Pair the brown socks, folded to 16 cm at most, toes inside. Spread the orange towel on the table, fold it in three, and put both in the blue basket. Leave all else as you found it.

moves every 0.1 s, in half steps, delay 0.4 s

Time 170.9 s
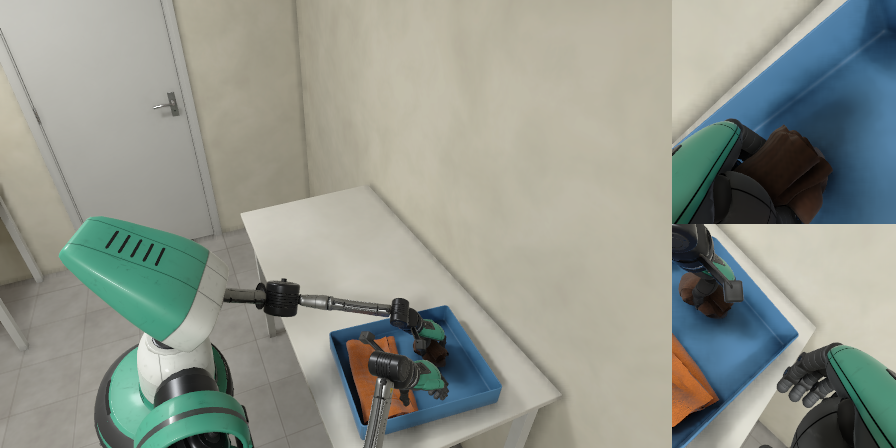C534 R542729406500600500584500554050t515514624i521580625m504579625r488580622l472582609e494722324 L563774471500600500404500472017t515470625i521439626m504437625r487443622l471441610e456716475

Li500500501m500492498r500493498
Li500504501m499500500l500496498
Lm500503501
L500496500m500503501
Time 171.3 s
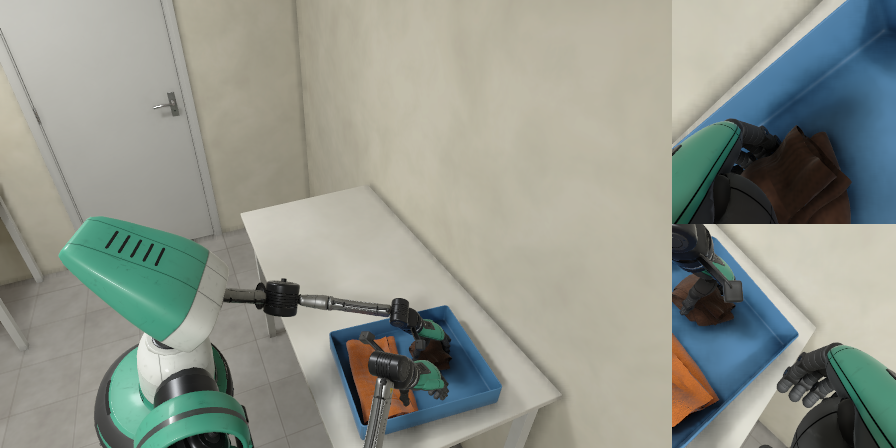C534 R542729406500600500584500554050t515514624i521580625m504579625r488580622l472582609e494722324 L563774471500600500404500472087t515504625i521400625m504405626r488407623l471406607e455717475

hold
L500494500
L500494500
L500492500
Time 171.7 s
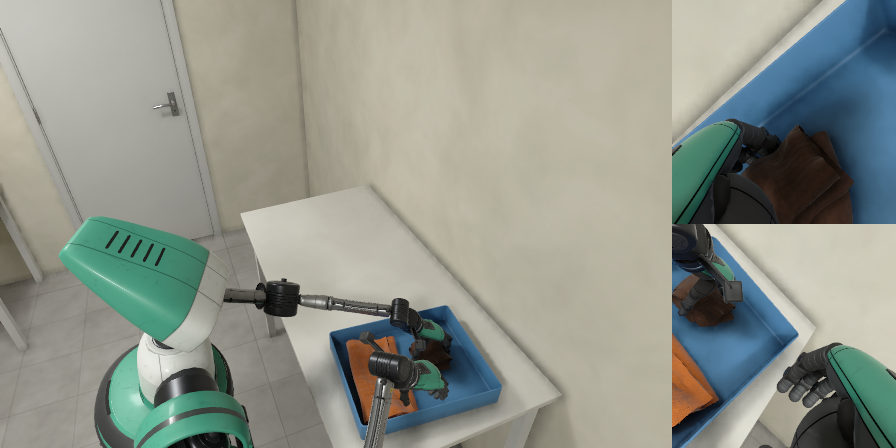C534 R542729406500600500584500554050t515514624i521580625m504579625r488580622l472582609e494722324 L563774471500600500404500472091t515506624i521401626m504399625r488400621l472402606e455717475

L500492500
L500492500
L500490500
L498488501
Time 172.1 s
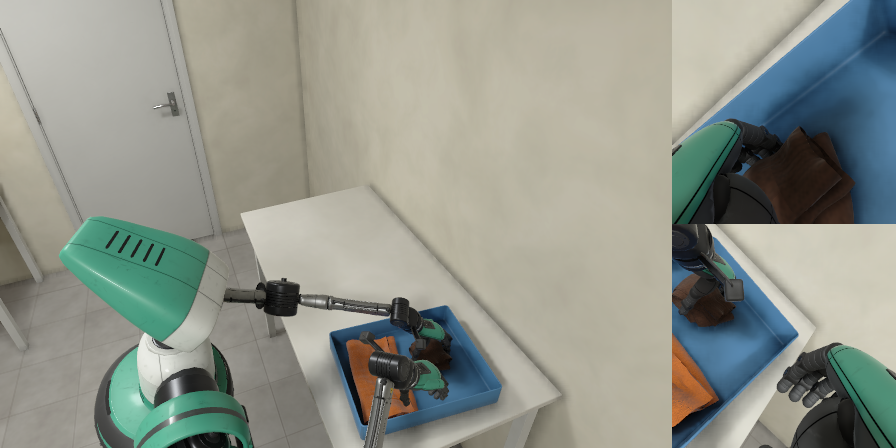C534 R542729406500600500584500554050t515514624i521580625m504579625r488580622l472582609e494722324 L563773471500600500404500472090t515506624i521401625m504400625r488400621l472402606e455716475

L498480501
L500474500e499488513
L500464500
L500460500
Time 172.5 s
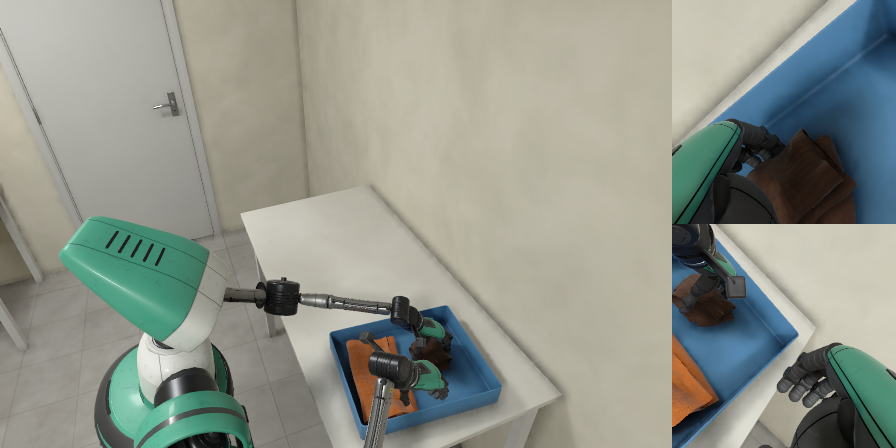C534 R542729406500600500584500554050t515514624i521580625m504579625r488580622l472582609e494722324 L563772471500600500404500472090t515506624i521401625m504400625r488400621l472402606e456716475

L497454499
L496450502
L488446507
L480444510
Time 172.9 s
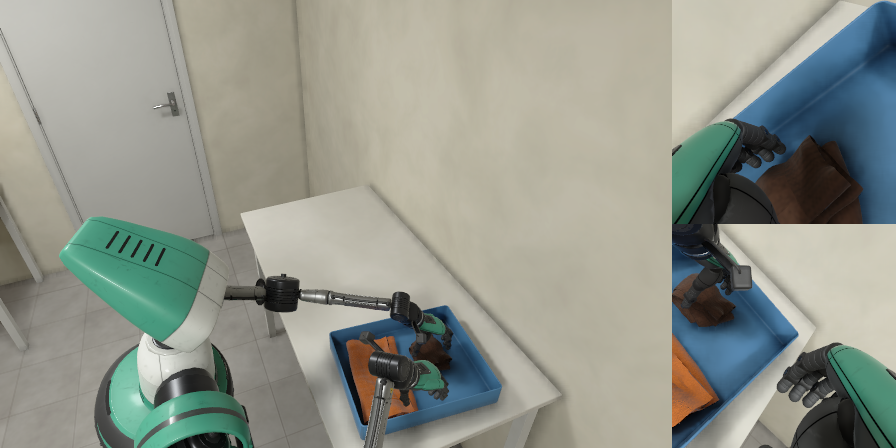C534 R542729406500600500584500554050t515514624i521580625m504579625r488580622l472582609e494722324 L563767471500600500404500472090t515506624i521401625m504400625r488400621l472402606e455714478

L467438515
L459432521
L452428526
L451428524
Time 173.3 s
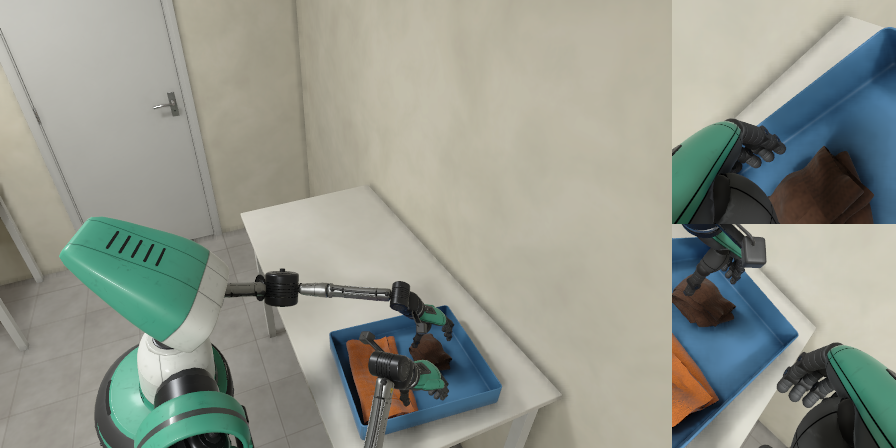C534 R542729406500600500584500554050t515514624i521580625m504579625r488580622l472582609e494722324 L562757471500600500404500472090t515506624i521401625m504400625r488400621l472402606e455712481

L455436523
L463444520e479484534
L474460515e485484526
L482472509
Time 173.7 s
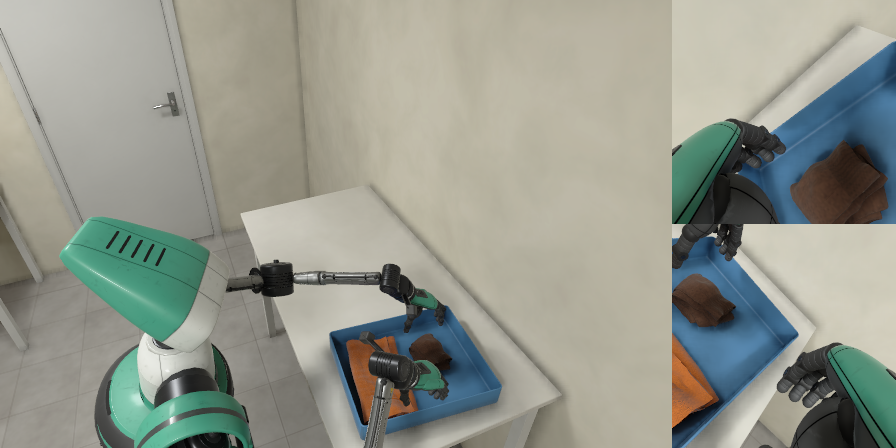C534 R542729406500600500584500554050t515514624i521580625m504579625r488580622l472582609e494722324 L555744475500600500404500472090t515506624i521401625m504400625r488400621l472402606e450711491

L491488504
hold
hold
hold
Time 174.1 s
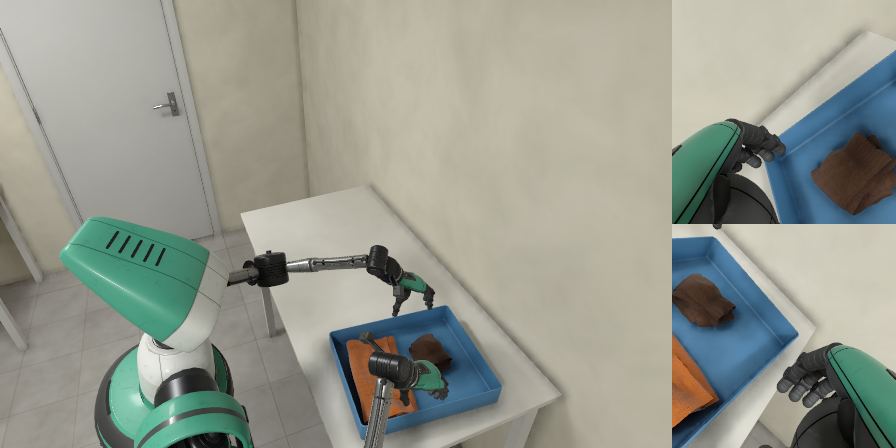C534 R542729406500600500584500554050t515514624i521580625m504579625r488580622l472582609e494722324 L547733479500600500404500472090t515506624i521401625m504400625r488400621l472402606e446709498

hold
hold
hold
hold
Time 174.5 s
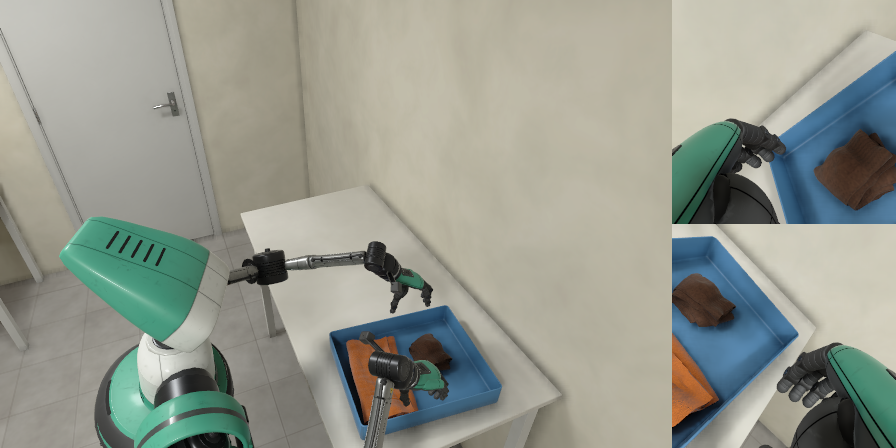C534 R542729406500600500584500554050t515514624i521580625m504579625r488580622l472582609e494722324 L546731480500600500404500472090t515506624i521401625m504400625r488400621l472402606e445708499

hold
hold
hold
hold
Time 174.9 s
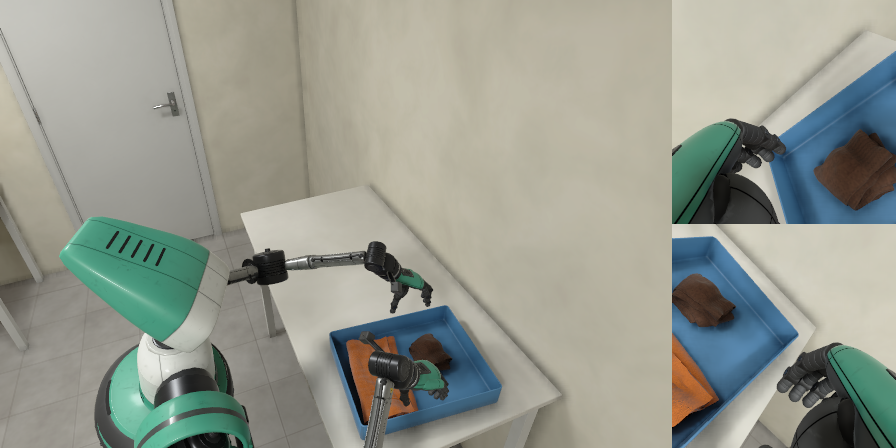C534 R542729406500600500584500554050t515514624i521580625m504579625r488580622l472582609e494722324 L546731480500600500404500472090t515506624i521401625m504400625r488400621l472402606e445708499

hold
hold
hold
hold
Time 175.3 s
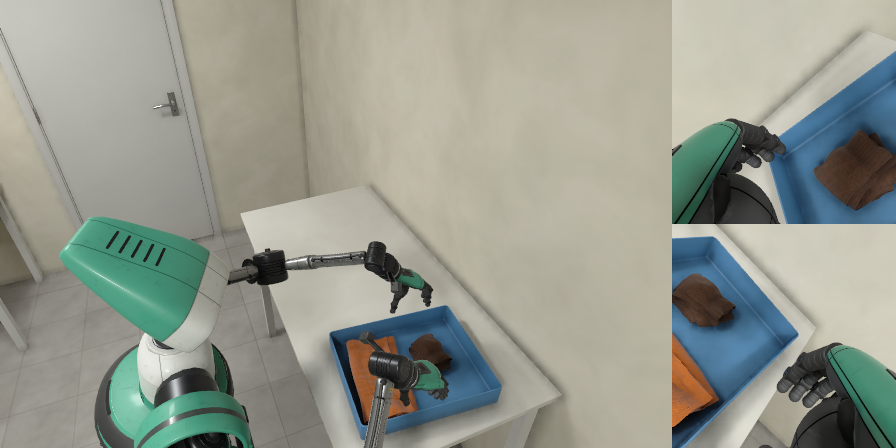C534 R542729406500600500584500554050t515514624i521580625m504579625r488580622l472582609e494722324 L546731480500600500404500472090t515506624i521401625m504400625r488400621l472402606e445708499

done
